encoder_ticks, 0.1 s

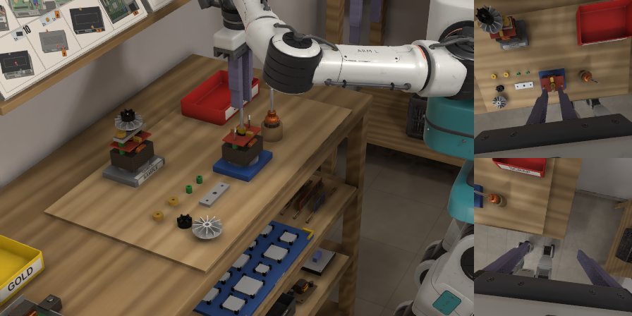R joints 107 43 -83 120 -70 100 -101, 355 -153 205, 0 0 -100, 0 -100 0, 128. L joints 104 45 -92 94 100 -97 47, 486 232 173, 0 0 -100, -4 -100 0, 26. Torso joints 362. Base. Camera -198 1517 955, 40 -74 -54, -89 -46 -3
3261,2539,1102,3408,1249,3181,897,128,3227,2560,1005,3116,3189,944,2584,26,362,0,0,2048

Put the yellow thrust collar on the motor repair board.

3261,2539,1102,3407,1249,3181,897,128,3220,2563,1003,3119,3184,951,2583,26,362,0,0,2048
